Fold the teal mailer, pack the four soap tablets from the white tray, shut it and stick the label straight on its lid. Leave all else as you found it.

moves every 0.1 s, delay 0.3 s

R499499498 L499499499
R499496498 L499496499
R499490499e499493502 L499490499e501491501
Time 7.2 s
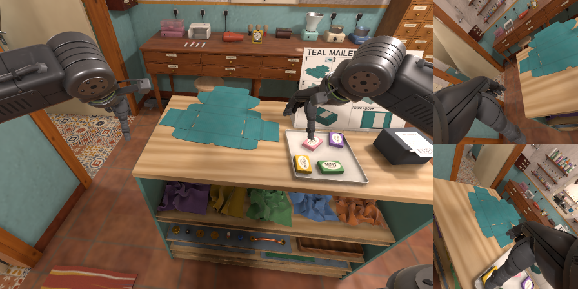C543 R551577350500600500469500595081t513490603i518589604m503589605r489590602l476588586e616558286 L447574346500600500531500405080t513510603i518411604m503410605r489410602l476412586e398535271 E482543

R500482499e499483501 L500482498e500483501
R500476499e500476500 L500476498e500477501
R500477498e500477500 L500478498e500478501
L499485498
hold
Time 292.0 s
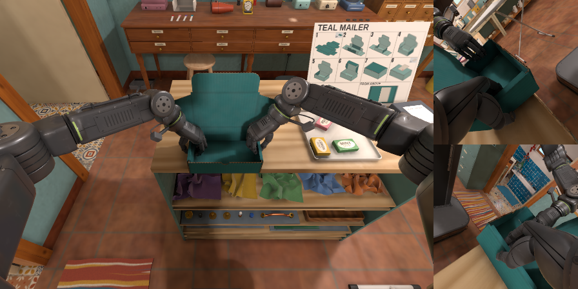C550 R532623348503600501405503469003t515530604i518547606m504543605r490539602l477541592e594567297 L480630351486599500401486501025t513479604i519441604m503442604r489442601l477438592e413569301 E500550

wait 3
L499500499
hold
hold
L499490497500499497500
L499480496500499495500
L499470495500499492500
L499465496500500491500
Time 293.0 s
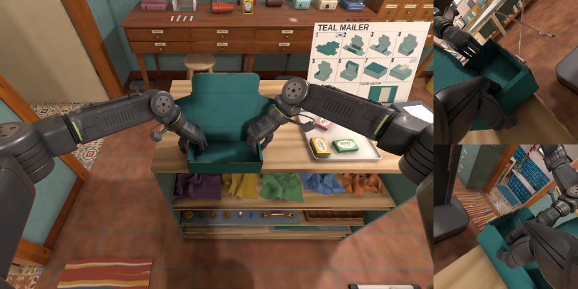C550 R532623348503600501405503469003t515530604i518547606m504543605r490539602l477541592e594567297 L480630351486599500401486501031t513483604i518439606m503439605r489439602l477436592e413569301 E500550

L498462495500500491500e486487495
L498462495500500492500e487487495
L498471495
hold
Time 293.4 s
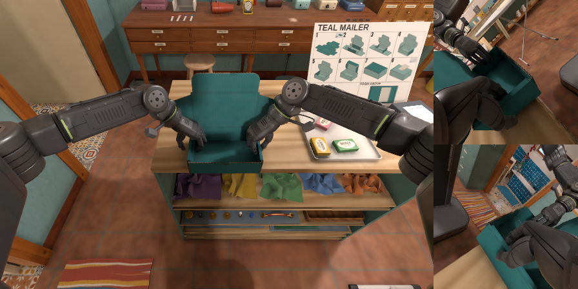C550 R532623348503600501405503469003t515530604i518547606m504543605r490539602l477541592e594567297 L480625350492600500400492500031t513483604i518439606m503439605r489439602l477436592e410568299 E500550

hold
hold
hold
hold
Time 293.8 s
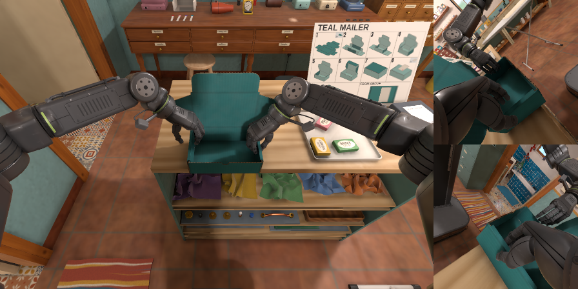C550 R532623348503600501405503469003t515530604i518547606m504543605r490539602l477541592e594567297 L480614349499600500400499500031t513483604i518439606m503439605r489439602l477436592e406564298 E500550

L491499495500498500500
L484499492500497500500
L483504492
L489510494500498500500
L495517497
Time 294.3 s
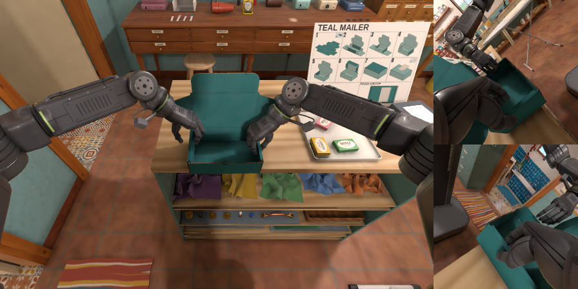C550 R532623348503600501405503469003t515530604i518547606m504544605r490540602l477541592e594567297 L479613349500600500400500500031t513483604i518439606m503439605r489439602l477436592e405564297 E500550

L499518499
L500514499
hold
L498512499i500499500
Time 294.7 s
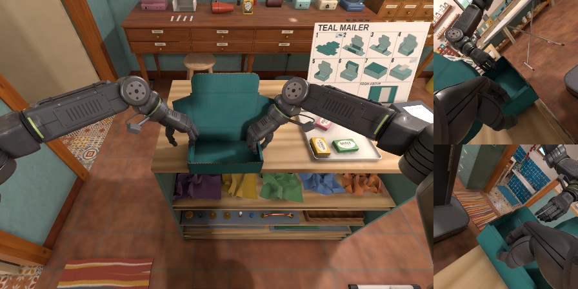C550 R532623348503600501405503469003t514530604i518547606m504544605r490540602l477541592e594567297 L475615347500600500400500497031t513483604i518439606m503439605r489439602l477436592e402565295 E500550

Lm500498502
hold
Li500498501m501497503
L498509499
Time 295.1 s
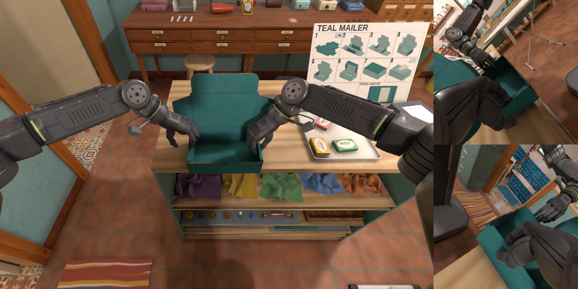C550 R532623348503600501405503469003t514530604i518547606m504544605r490540602l477541592e593567298 L476617347501600501400501497030t513483604i518440605m503440604r489439602l477436592e402566295 E500550

L498501499m501496503
L497492499
L493480499i499498501m500496503
L490471499
L491472499i500501500m499500500
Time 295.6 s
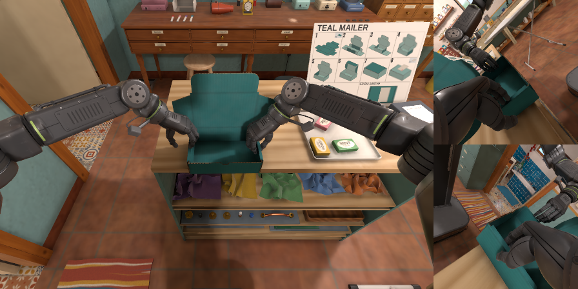C550 R532623348503600501405503469003t514530604i518547606m504544605r490540602l477541592e593567298 L475616347501600501400501497031t513483604i518439605m503440604r489439602l477436592e402566295 E500550

Lm500502499
hold
Lm500502499
hold
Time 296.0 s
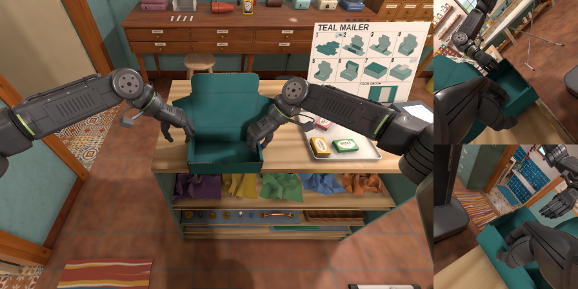C550 R532623348503600501405503469003t514530604i518547606m504544605r490540602l477541592e594567297 L473609347500600500400500497033t513483604i517438606m503437607r489439602l477436592e400563294 E500550

hold
R500502498
R500501498
hold
Ri496471482r500496498
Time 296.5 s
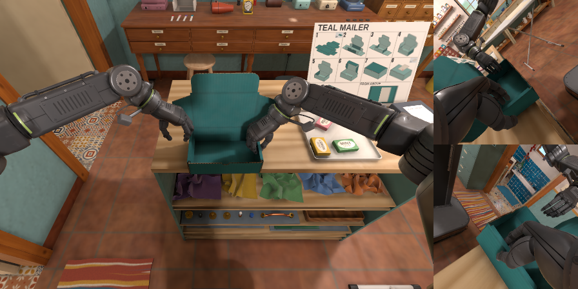C550 R532623348503600501405503469003t514530604i518547606m504544605r490540602l477541592e594567297 L472608347500600500400500497031t513483604i518439606m503439605r489439602l477436592e400562294 E500550

hold
R500501499
hold
hold
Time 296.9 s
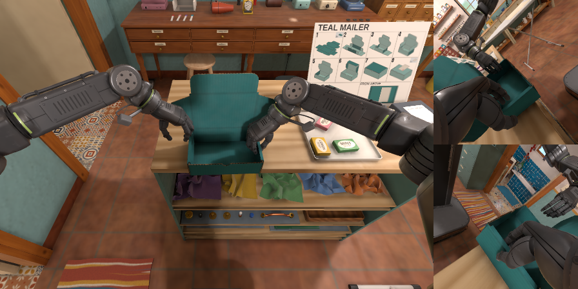C550 R532623347503600501405503469003t514530604i518547606m504544605r489540602l477541592e594567297 L472608347500600500400500497031t513483604i518439606m503439605r489439602l477436592e400562293 E500550

Rt499535481i497477488m500493497r501497499
Rt498513496i499492497m500498499r500499500
Rt500499500i500501500m500501500r500501500l500501500
Rl500502500
Rt499499499i500502500m500502500r500502500l500503500
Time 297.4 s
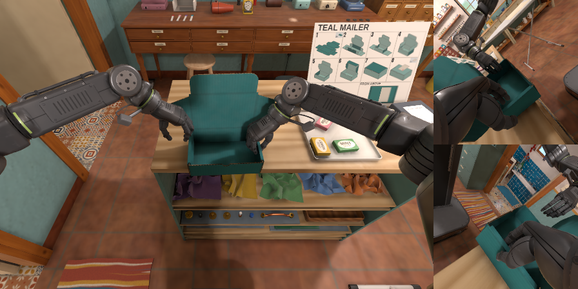C550 R532623347503600501405503469003t514529604i518547606m505544605r489540602l477541592e594567297 L472608347500600500400500497031t513483604i518439606m503439605r489439602l477436592e400562294 E500550

Rt499499500i500502500m500503500r500503500l500503500
Rt499496500i500505500m500507500r500508500l499506500
Rt499491500i500511499m500512500r500513500l500516500
Rt499489500i500512499m499514500r500519500l500518500
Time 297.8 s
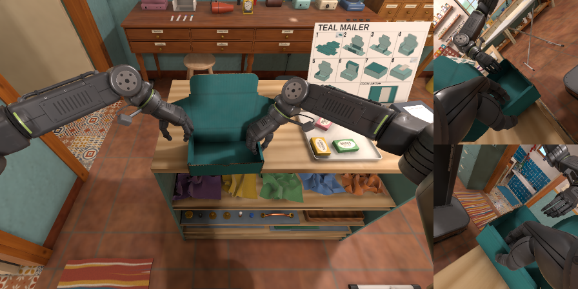C550 R532623347503600501405503469008t515527604i518549606m504546605r489541602l477542592e594567297 L472608347500600500400500497031t513483604i518439606m503439605r489439602l477436592e400562293 E500550

Rt499493500r501514500l500513500
Rl500507500
Ri499501500
hold
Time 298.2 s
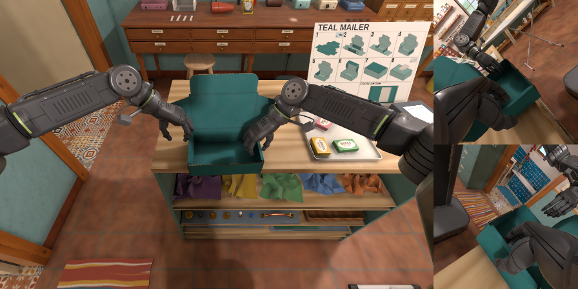C550 R532623347503600501405503469030t513517604i518561605m504560605r488558602l477560592e594567297 L472608346500600500400500497031t513483604i518439606m503439605r489439602l477436592e400562293 E500550

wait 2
R500490499
R501480499500501500500
R502470500500507501500
R505468500500514502500
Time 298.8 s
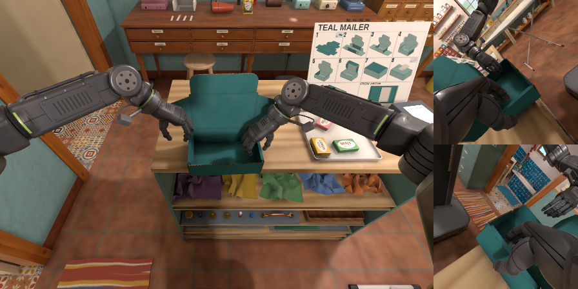C550 R532623347503600501405503469034t513516604i517563605m504562605r489563602l477564592e594567297 L472608346500600500400500497031t513483604i518439606m503439605r489439602l477436592e400562293 E500550

R509474500500518502500
R512484499500518502500
R515492498500517502500
R515496497500516502500
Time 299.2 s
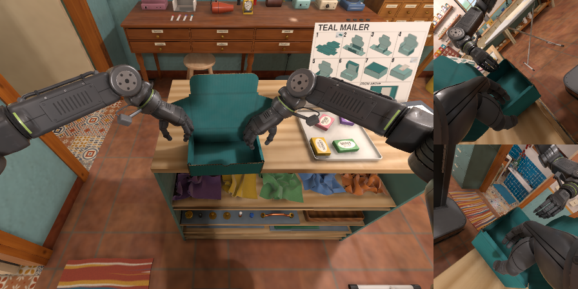C550 R533615348502600501403502477034t513516604i517563605m504562605r489563602l477564592e596564296 L473608346500600500400500497031t513483604i518439606m503439605r489439602l477436592e400562293 E500550

R511498497500512501500
hold
hold
R501500499
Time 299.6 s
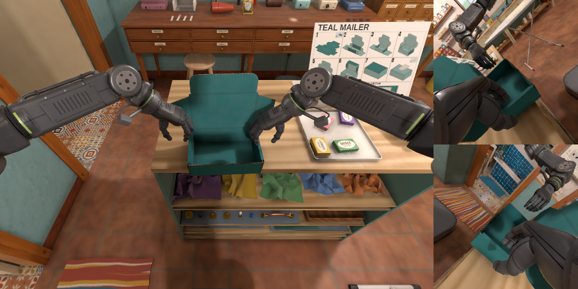C550 R536613347500600501400501493034t513516604i517563605m504562605r489563602l477564592e602563292 L472608346500600500400500497031t513483604i518439606m503439605r489439602l477436592e400562293 E500550

hold
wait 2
R500503499500498500500
R500507499500497500500
R499511499
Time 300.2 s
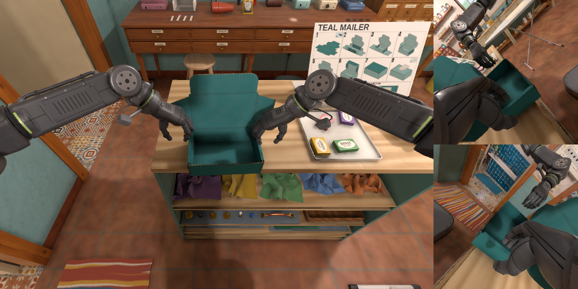C550 R538613347500600500400500499034t513516604i517563605m504562605r489563602l477564592e604563290 L472608346500600500400500497031t513483604i518439606m503439605r489439602l477436592e400562293 E500550

R500513500500498500500
R500515499e495504504
R500516499
R500516499
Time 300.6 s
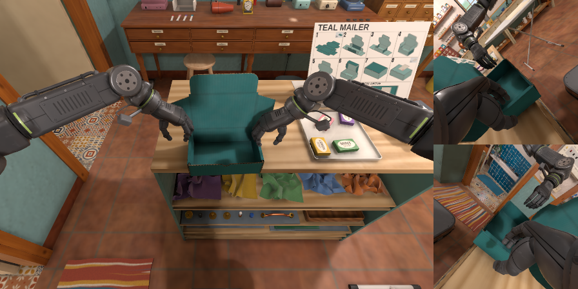C550 R538615347500600500400500496034t513516604i517563605m504562605r489563602l477564592e604564290 L472608347500600500400500497031t513483604i518439606m503439605r489439602l477436592e400562293 E500550

Ri501501501
Ri501502502m500503502
hold
R503514499i500504502m500504502
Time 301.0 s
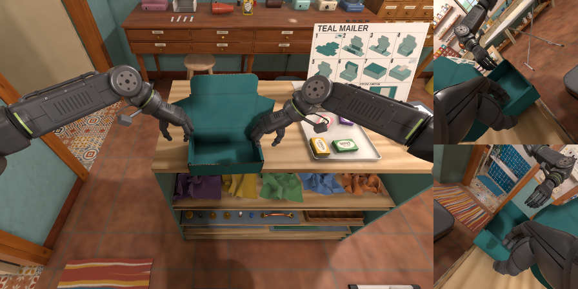C550 R538617348498600501400499496032t513516604i517561604m503560604r489563602l477564592e603564292 L473608347500600500400500497031t513483604i518439606m503439605r489439602l477436592e400562295 E500550

R503514499i500504502m500505502
R503512499t500497500i501508502m499509502r500503500l500503500 Lt500502500i500498500m500497500r500497500l500498500
R503505499t500496500i501510502m499511502r500504500l500504500 Lt500505500i500495500m500495500r500494500l500495500
R502497499i501511502m499511502 L500499500500498500500r500495500
R500494499500497498500m500509502 L495498495500492499500e489494492
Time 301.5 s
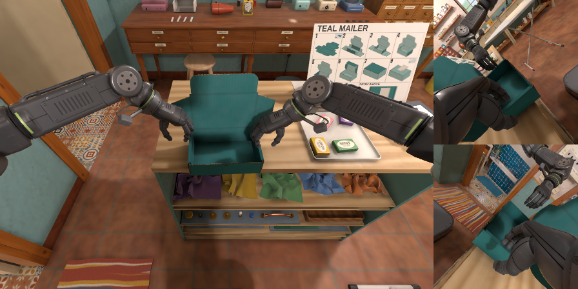C550 R538617349498600501400498496032t513516604i518560604m504560604r489563602l477564592e603565292 L473608347500600500400500497031t513483604i518439606m503439605r489439602l477436592e400563295 E500550

R497490498500495498500i499500500m500509503 L488495488501485498500m500499500
R495489498500493499500i499496499m500503501 L482493482501480498500
R494489497500493499500m500496499 L480492479501477498500
R494491498500493499500i500497499m500494499 L480492478500476497500
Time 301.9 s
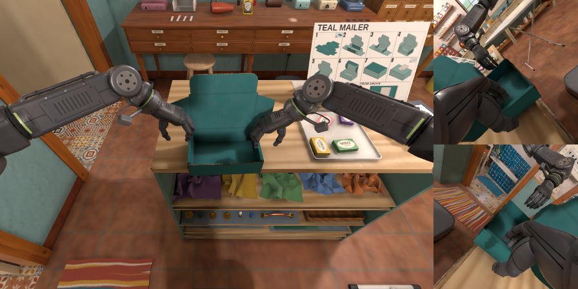C550 R538616348499600500400499495045t513512604i518571606m503568605r489567602l477568592e603564291 L472608347500600500400500495040t512487604i518434606m503434605r489433602l477432592e399562293 E500550

R494492498500492500500i500499500 L481493479500475497500
R494493499500492500500 L481493480500475497500
R495493499500492500500 L480493480501475497500
R495494499500492500500 L479491481501476498500
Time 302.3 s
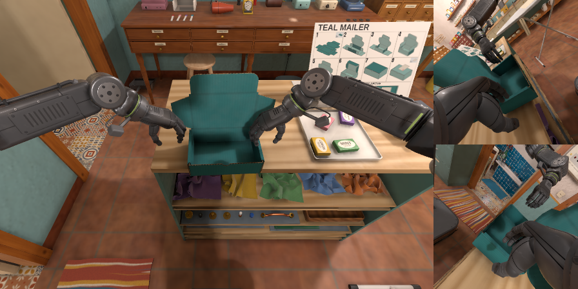C550 R537613347500600500401500488043t513512604i517567605m503568606r489567602l477568592e602563292 L467606341502600501404502473041t512488604i518434606m503434605r489433602l477432592e390559285 E500550

R495496498500493500500 L478489483501477498500
R495498498500493500500e492497506 L477487485500478499500
R495500499500493500500e492495506 L477486487500478499500
R495500499500493500500e492493506 L477486487500478499500
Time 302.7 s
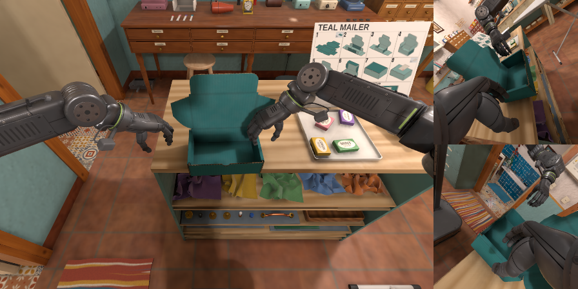C550 R535611347500600500402500480042t513512604i517567605m503567606r489567602l477568592e599563294 L461604336504600503414505449041t512488604i518434606m503434605r489433602l477432592e382557275 E500550

R495500499500493500500e492493506 L478487487501479499500
L484490490501485500500
hold
L497497497500496500500
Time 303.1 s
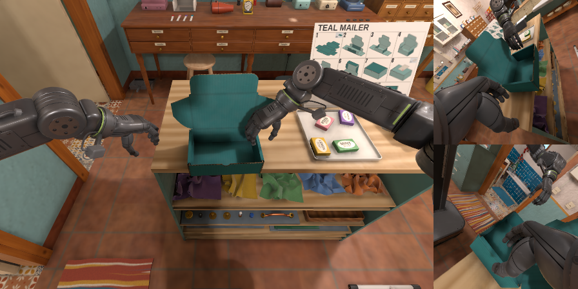C550 R533611347500600500404500473042t513512604i517567605m503567606r489567602l477568592e597562296 L454600332505600504429506430041t512488604i518434606m503434605r489433602l477432592e377555266 E500550

hold
hold
hold
hold
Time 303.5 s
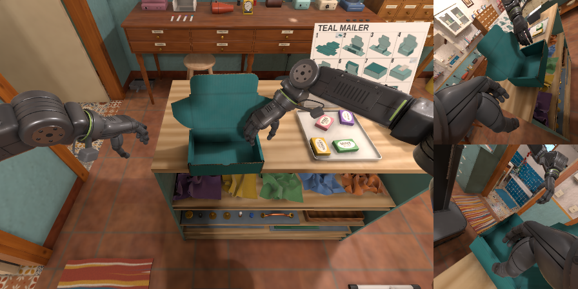C550 R533611347500600500405500469042t513512604i517567605m503567606r489567602l477568592e596560297 L450598330504600506438507422041t512488604i518434606m503434605r489433602l477432592e376554261 E500550

hold
R501500498
hold
hold
L501499498
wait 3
R501522499499502504500
R502540499498504507500
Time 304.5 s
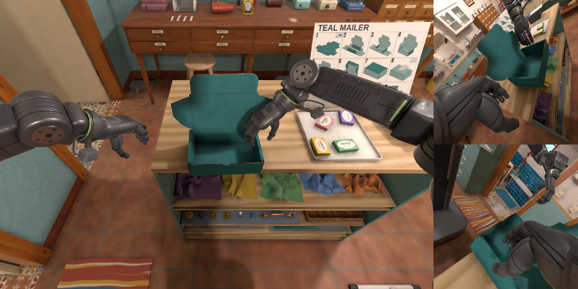C550 R533611347500600500405500469042t513512604i517567605m503567606r489567602l477568592e596560297 L450598329505600506439507421041t512488604i518434606m503434605r489433602l477432592e375554261 E500550

R502542499
hold
R501512499500501502500
hold
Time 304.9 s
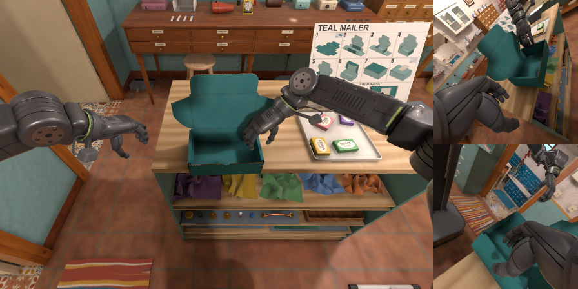C550 R533618347496600498405496471042t513512604i517567605m503567606r489567602l477568592e596563297 L450598329505600506439507421041t512488604i518434606m503434605r489433602l477432592e376554261 E500550

hold
hold
Rt500503500i500497500m500497500r500497500l500499500
Rt500505500i500495500m500495500r500495500l500497500
